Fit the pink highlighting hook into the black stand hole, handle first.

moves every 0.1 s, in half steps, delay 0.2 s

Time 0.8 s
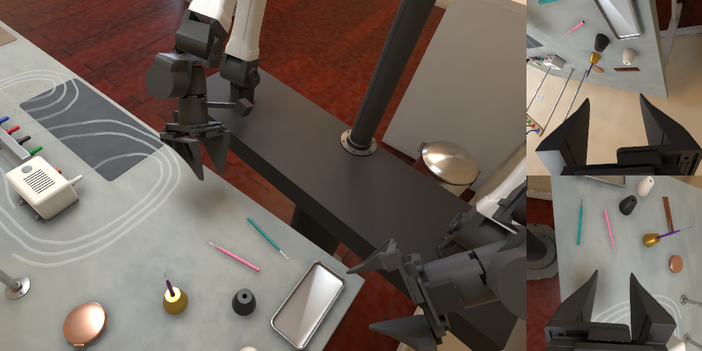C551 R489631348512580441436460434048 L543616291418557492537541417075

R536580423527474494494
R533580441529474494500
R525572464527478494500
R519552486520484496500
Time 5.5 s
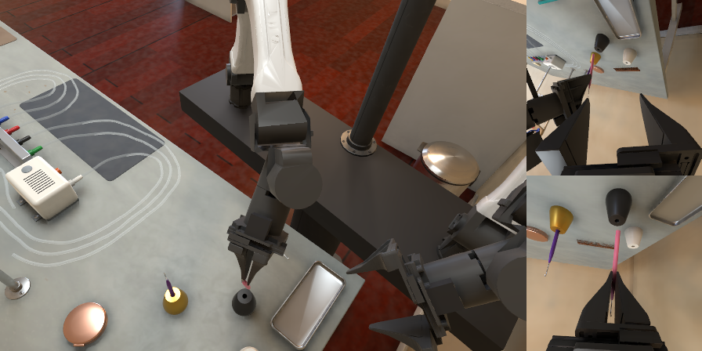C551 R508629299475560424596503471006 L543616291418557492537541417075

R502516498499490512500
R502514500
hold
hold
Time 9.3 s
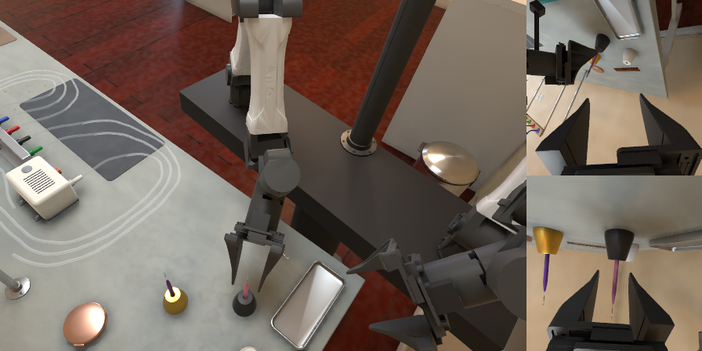C551 R508643305481536409598499479045 L543616291418557492537541417075

R512436549521500494500
R508458529514500495500
R505476512
hold
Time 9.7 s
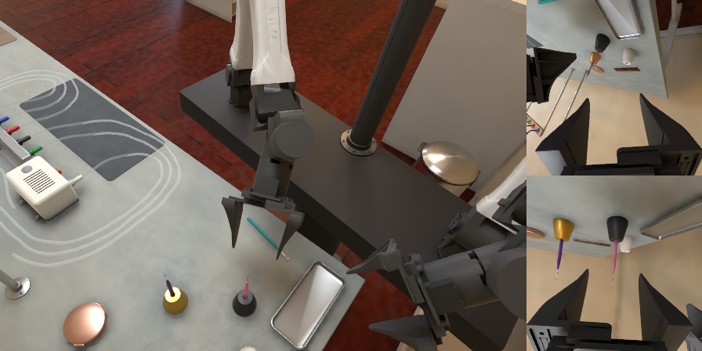C551 R512631316483549414598498480075 L543616291418557492537541417075

hold
R506484497
hold
hold
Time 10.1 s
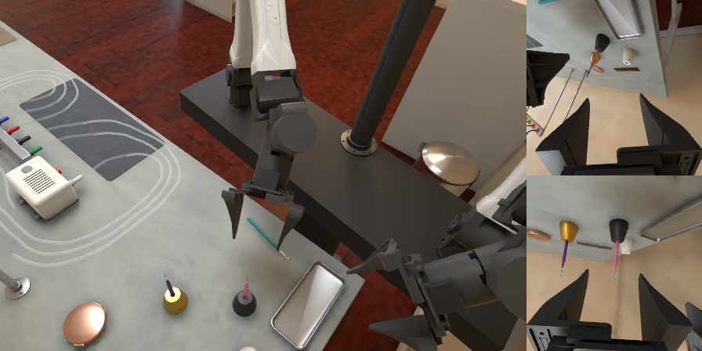C551 R511630318483552416598499479075 L543616291418557492537541417075

hold
hold
hold
hold
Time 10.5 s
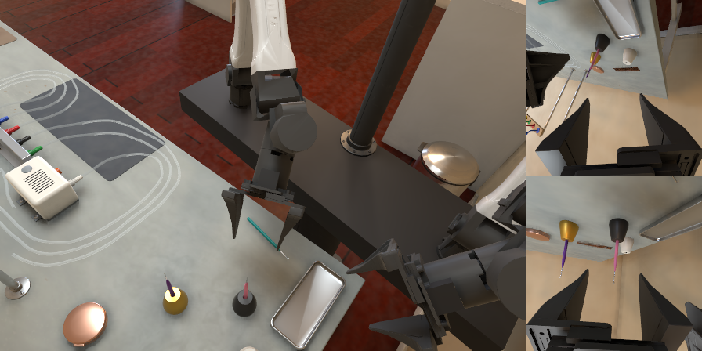C551 R511630318483552416598499479075 L543616291418557492537541417075

hold
hold
hold
hold
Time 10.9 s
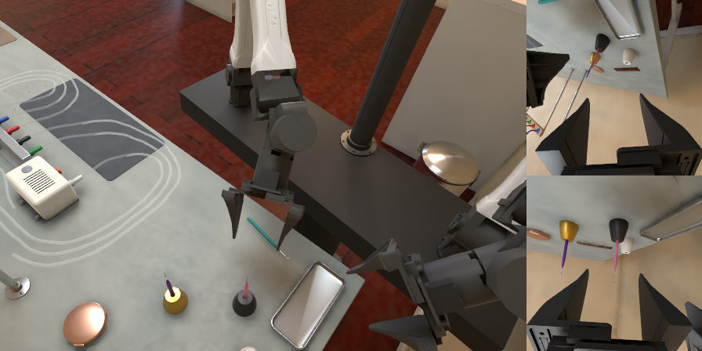C551 R512630318483552416598499479075 L543616291418557492537541417075

hold
hold
hold
hold
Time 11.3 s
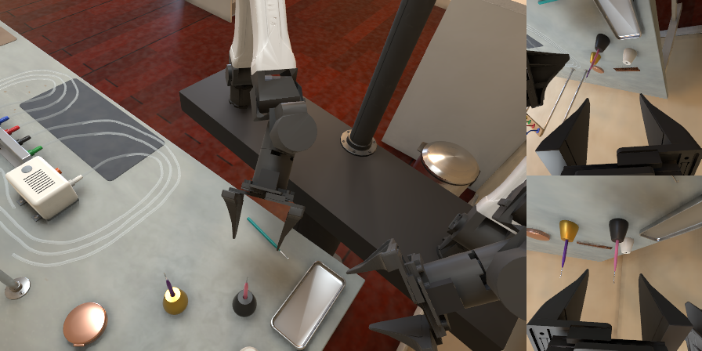C551 R512630318483552416598499479075 L543616291418557492537541417075

done
